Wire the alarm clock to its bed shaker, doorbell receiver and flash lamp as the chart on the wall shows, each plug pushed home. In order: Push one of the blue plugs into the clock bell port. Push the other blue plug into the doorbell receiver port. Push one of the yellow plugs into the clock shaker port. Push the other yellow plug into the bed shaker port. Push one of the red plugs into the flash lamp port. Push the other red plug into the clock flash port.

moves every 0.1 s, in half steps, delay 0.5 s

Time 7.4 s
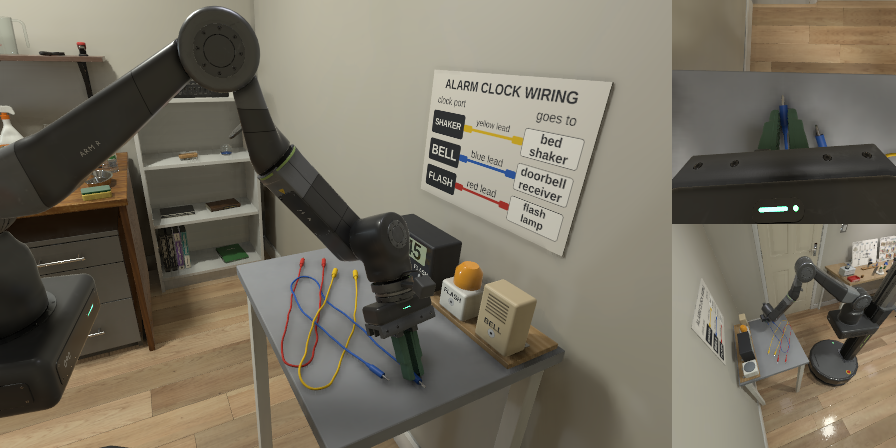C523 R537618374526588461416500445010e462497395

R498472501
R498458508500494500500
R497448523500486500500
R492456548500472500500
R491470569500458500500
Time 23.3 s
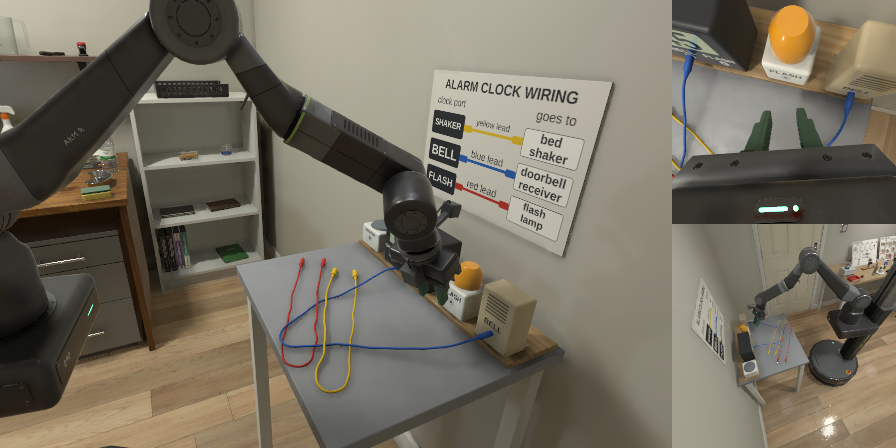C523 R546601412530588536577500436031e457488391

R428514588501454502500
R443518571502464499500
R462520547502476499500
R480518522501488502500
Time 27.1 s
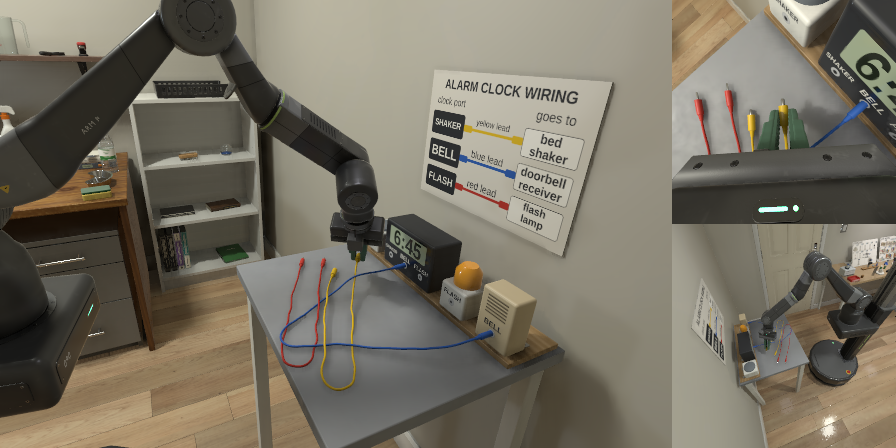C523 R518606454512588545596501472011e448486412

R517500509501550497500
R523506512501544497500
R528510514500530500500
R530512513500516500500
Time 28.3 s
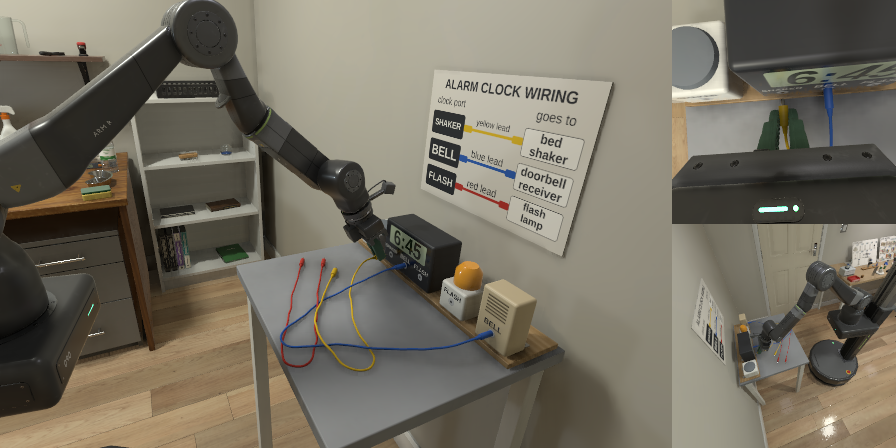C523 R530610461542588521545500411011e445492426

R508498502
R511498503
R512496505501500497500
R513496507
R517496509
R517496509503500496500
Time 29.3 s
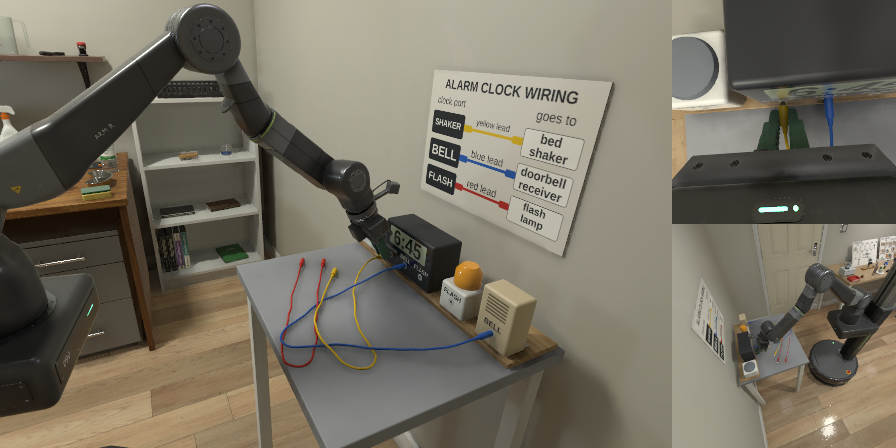C523 R533610462542588521545500411011e446494426

R497498499502500499500
R496498497
hold
hold
hold
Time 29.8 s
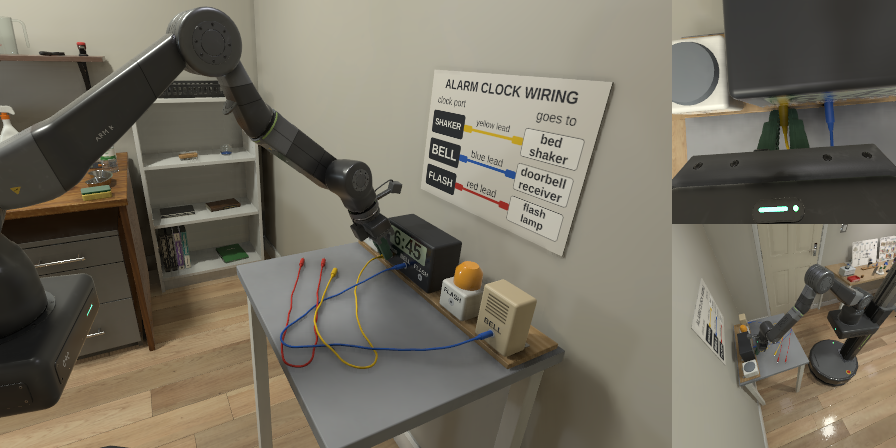C523 R534610463542588521545500411011e447495426

hold
R496496497
hold
R495496496
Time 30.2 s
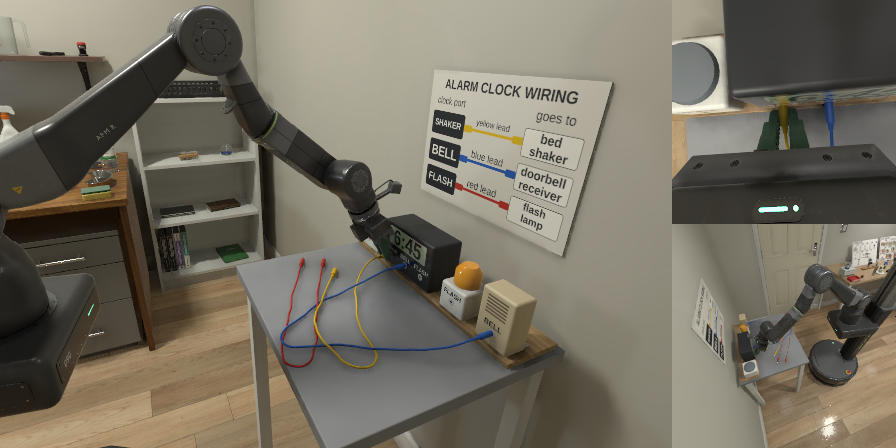C523 R534610463543588522545500411011e447494426

hold
hold
R495496496498500501517
hold
hold
R496496497
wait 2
R496494497
R489482492
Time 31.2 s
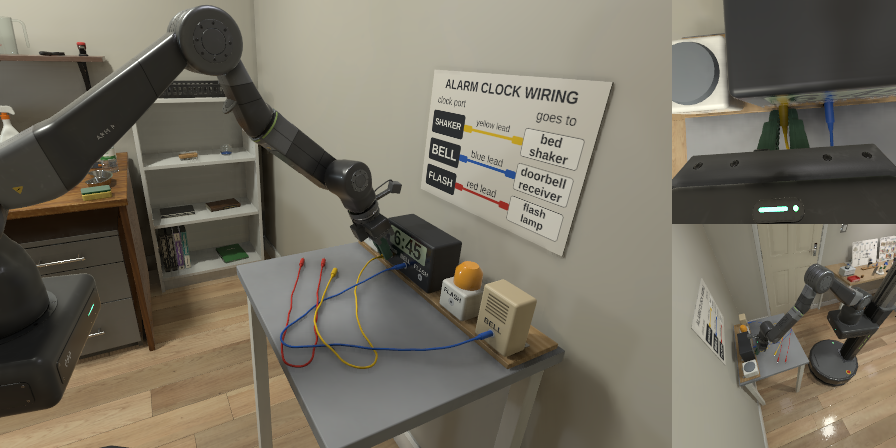C523 R534610462542588521545500411027e446494426

R477468488502496499500
R463458484502490499500
R453462481500478500503
R445478483498462501500
R441496485498450501500
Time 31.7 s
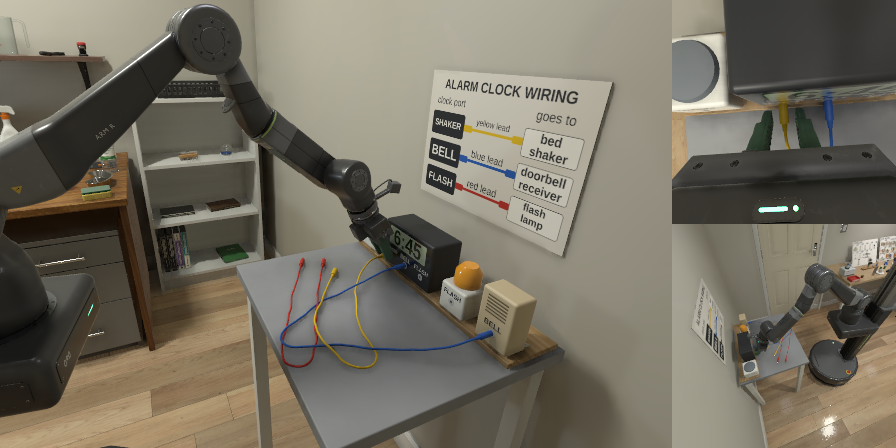C523 R533609462542588521545500411028e445492426

R442508487499442503500
R440512488501436502500
R439514489501434502500
R443516488500440500500
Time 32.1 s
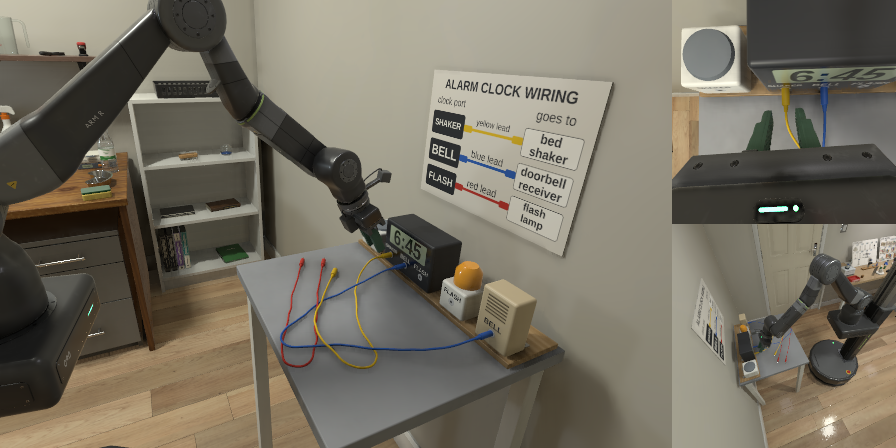C523 R525601459540588527556500417028e440482421

R453522490500452500500
R466524492501466502500
R483520494501482502500
R493514495
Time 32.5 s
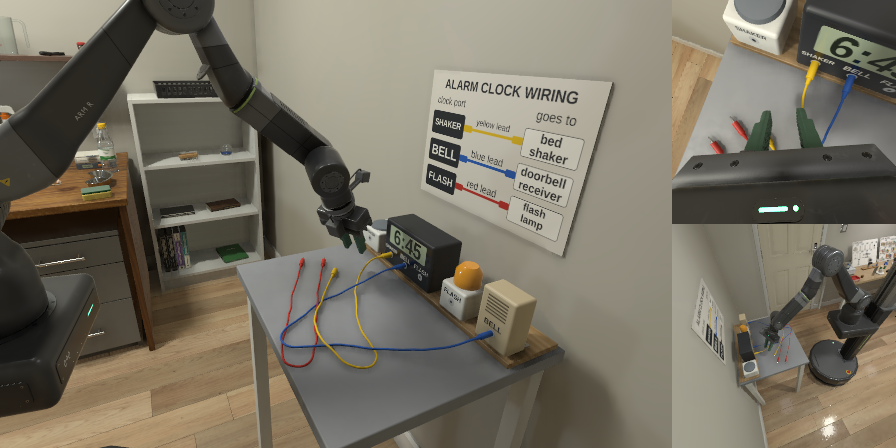C523 R512603456524588541587500450031e441479414

R496506497498498501500
hold
R498498501500500500500
hold
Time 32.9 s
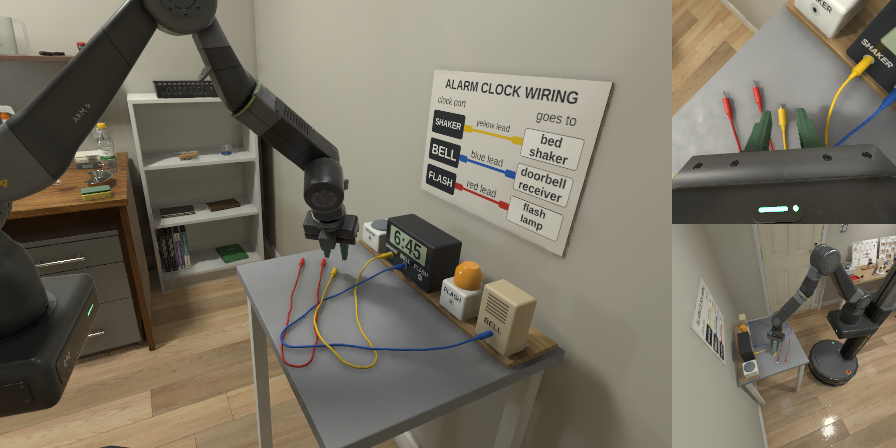C523 R503608455510588546598500480031e443481413

R499504498
R500514500500504500500
R500524500500506500500
R498530501
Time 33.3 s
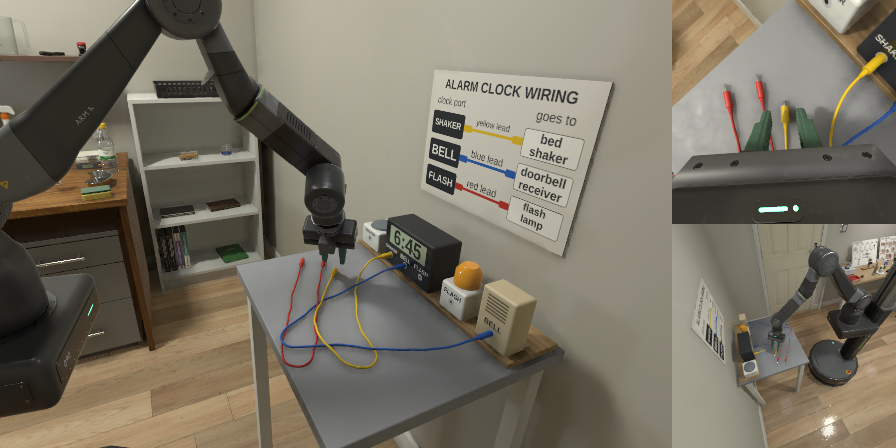C523 R502609454509588546598500481031e444481413

R498530501500502500500
R498522501
R499512498
R499504498
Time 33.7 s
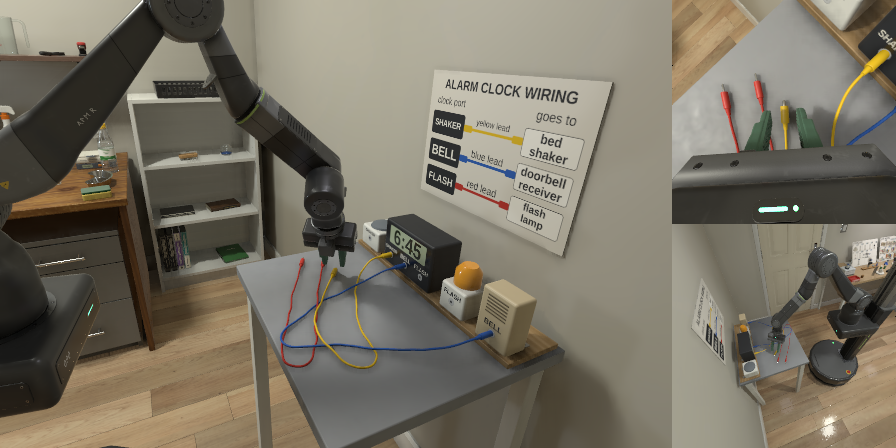C523 R502613455510588546598500479031e445483414

R499500498
R497498499502500499469
hold
hold
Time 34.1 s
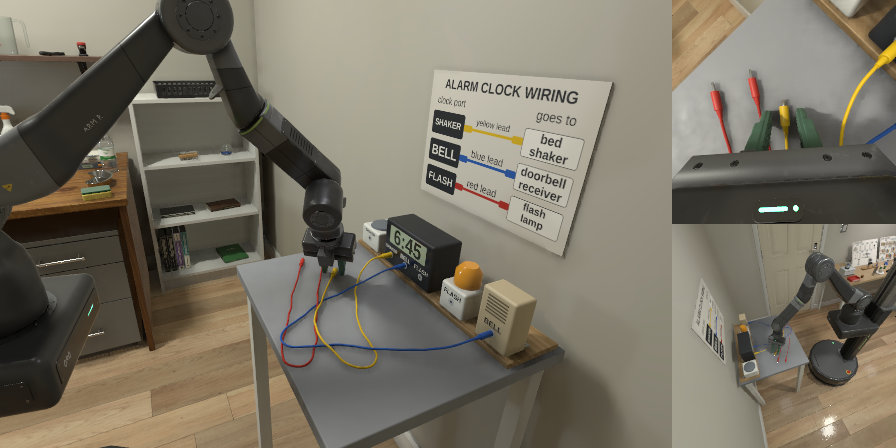C523 R502618455510588546598500478031e447487415

hold
hold
hold
hold
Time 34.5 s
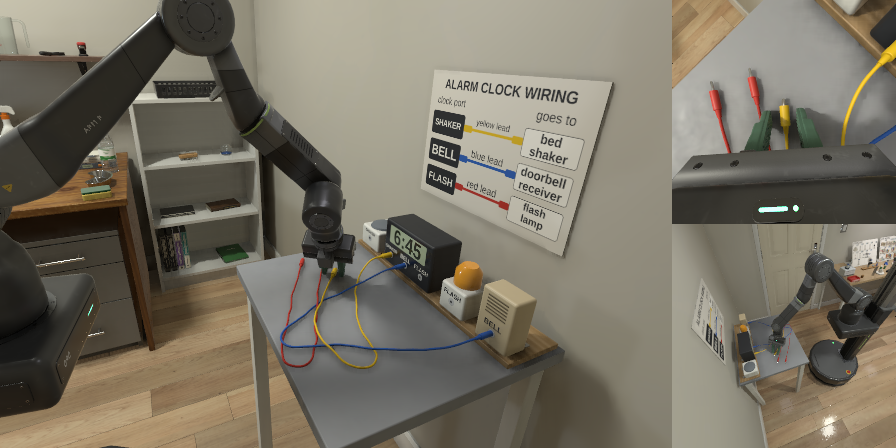C523 R502618455510588546598500478031e447487415

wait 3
R500498500
hold
hold
R499488498
R500474500500502500500
R502460503500506500500
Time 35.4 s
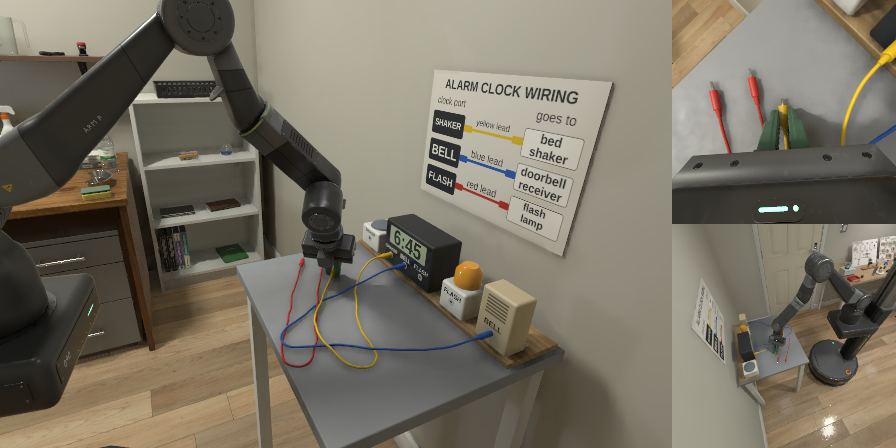C523 R502618455510588546598500478011e447487415

R503450510500512500500
R507456526500524500500
R513468539500538500500
R516484549500548500500
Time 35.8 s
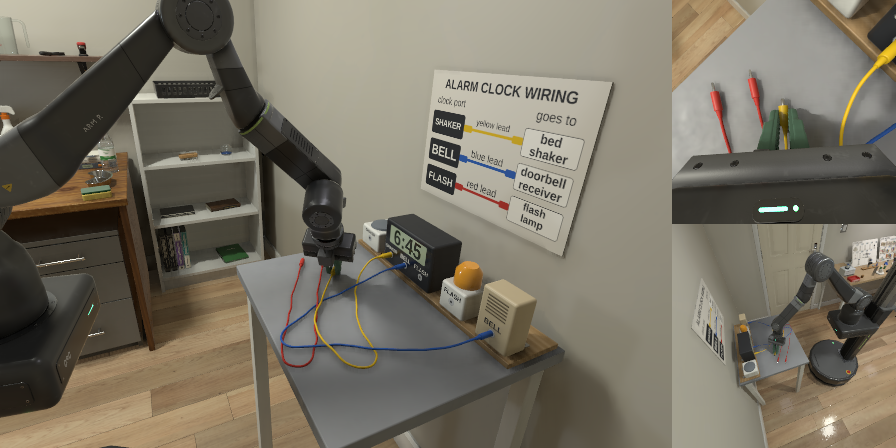C523 R503616455510588546597500478011e446485415

R518494552499552498500
R518500549499552498500
R516500546500548500500
R515500544502546499500
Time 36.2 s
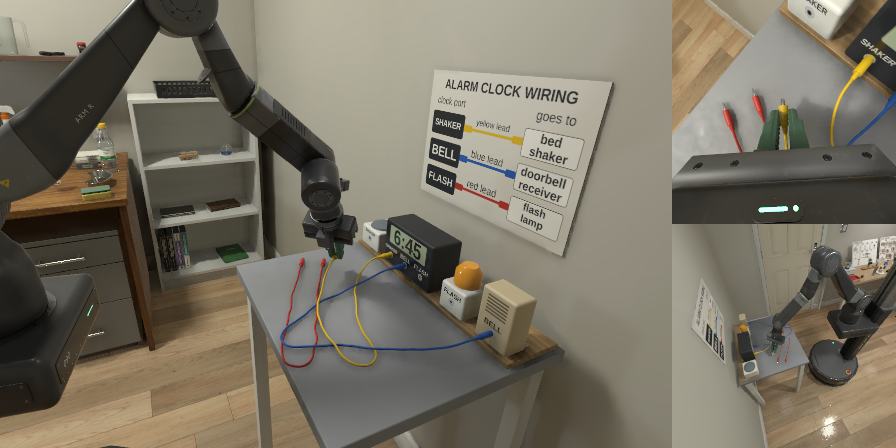C523 R505607460518588543592501460011e440480417

R520502544501544497500
R524504544501540497500
R532508537502528499500
R533512525502516499500
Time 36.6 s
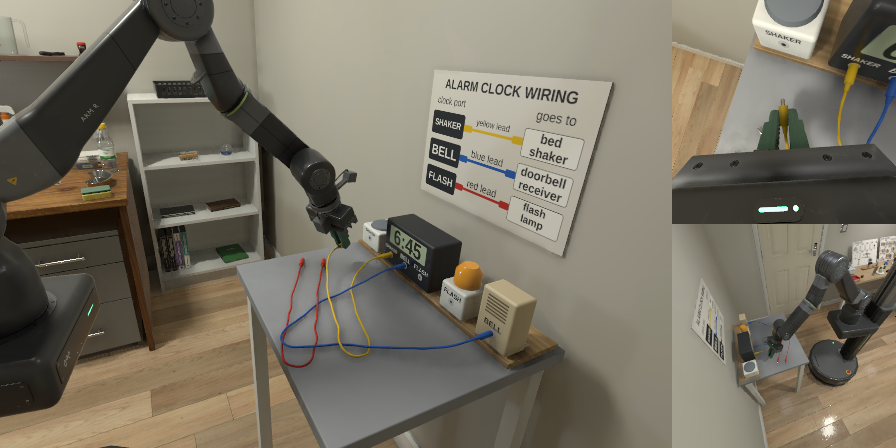C523 R509606471533589532570500429011e435483428

R524510514
R516504507
R508502502
hold
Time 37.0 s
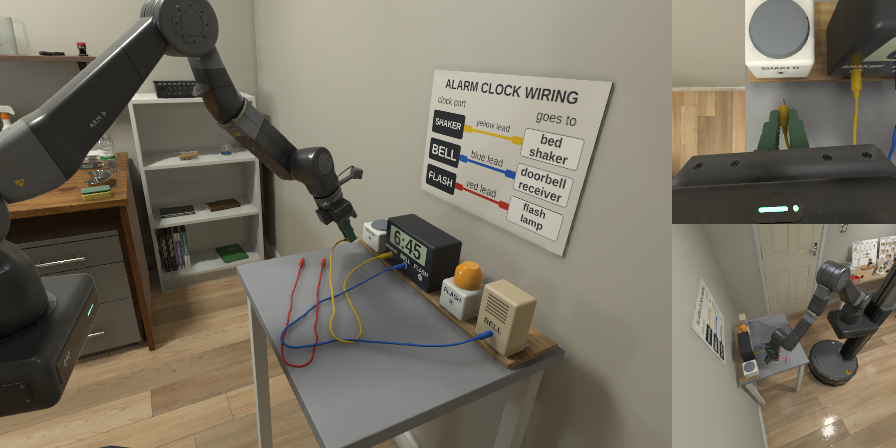C523 R515608481541588522548500412011e435490436

hold
hold
hold
hold
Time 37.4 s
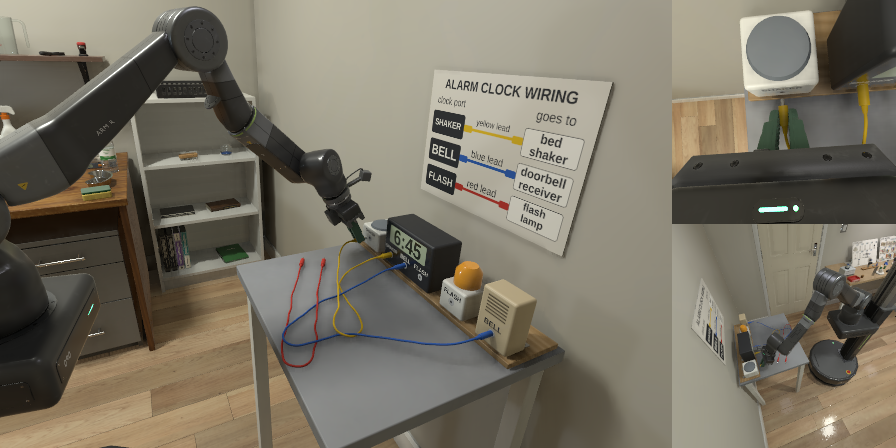C523 R519610484542588521545500411011e437494438

R503496498
R507496501
R511498503
R512498505502500499500
R513496507
R516496507503500496500
R517496506
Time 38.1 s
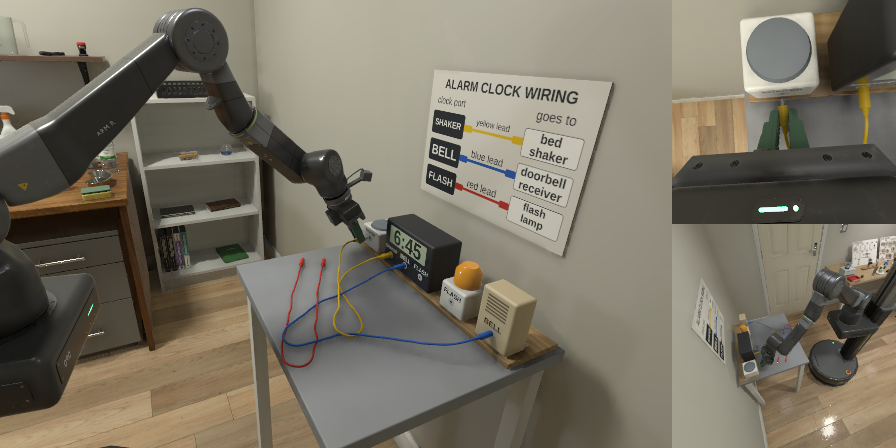C523 R519610484542588521545500411011e437494437

R516496507
R515496506
hold
R503496501501500497500
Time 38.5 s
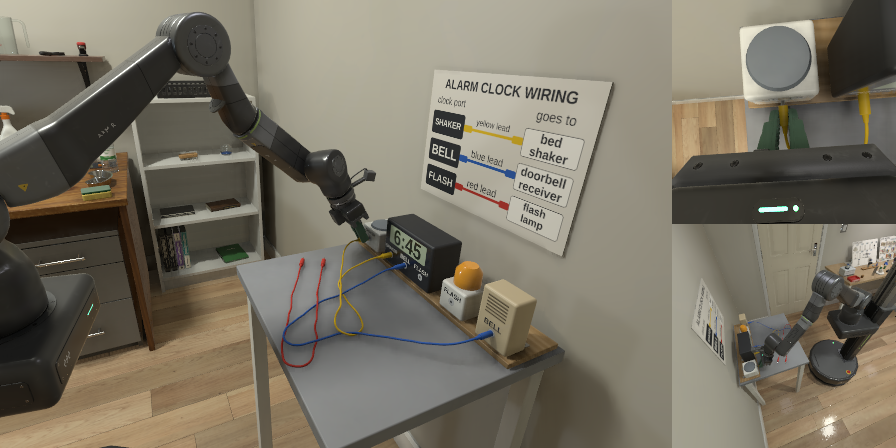C523 R522610485542588521545500411011e438496438

R496496497500500500500
hold
hold
hold
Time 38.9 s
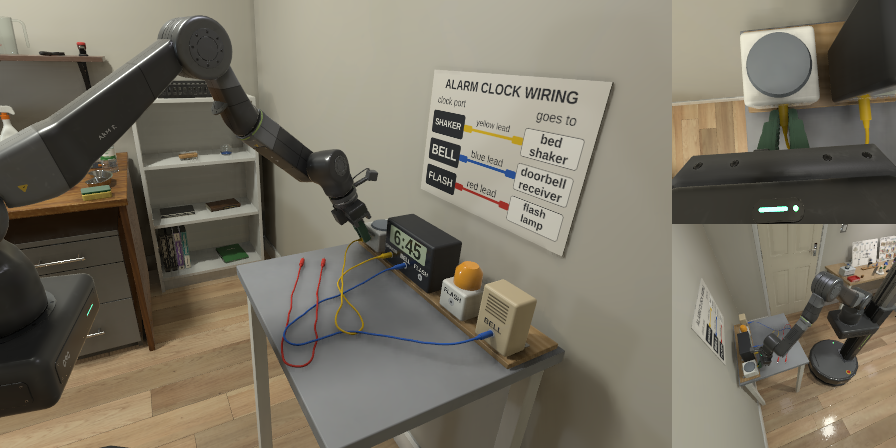C523 R523610485542588522545500411011e439497438

hold
R498496497500500500517
hold
hold
